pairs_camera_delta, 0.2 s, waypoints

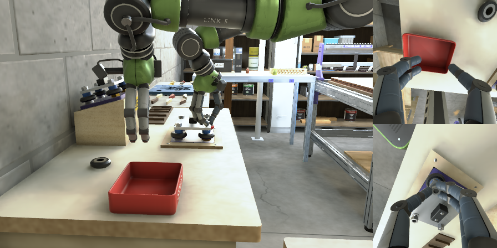R 62 -11 962, 0 97 23, -84 13 -53, 7, tips 0 -13 144, 12 10 146, -12 12 145. L -88 10 628, 1 97 24, 1 -24 97, 54, tips 0 36 145, 12 -35 146, -12 -35 146. Base. Camera 291, 0 -97 -24

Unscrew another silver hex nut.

R: position x=+0 y=-2 z=+1 rotation rx=+0.4 ry=-33.4 rz=-8.3 grip=-7 thumb thumb_x=+0 thumb_y=+13 thumb_z=-6 index index_x=+0 index_y=-10 index_z=-5 middle middle_x=+0 middle_y=-10 middle_z=-4 | L: position x=+0 y=+0 z=+0 grip=+1 thumb thumb_x=+0 thumb_y=+0 thumb_z=+0 index index_x=+0 index_y=+0 index_z=+0 middle middle_x=+0 middle_y=+0 middle_z=+0 | base forward=+0 left=+0 turn_left=+0.0
